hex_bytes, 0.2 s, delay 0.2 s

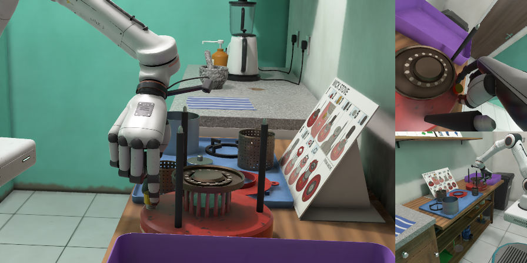R -83 400 1118, 0 100 -1, -19 0 -98, 12, tips 7 44 176, 36 91 178, 9 63 98, -14 59 88, -31 59 79. Camera 492, 1 24 97, 100 -3 0

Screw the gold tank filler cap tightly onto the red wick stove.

800800800800800800FFF85F86B7F57C47967DF800800800800800800800800800
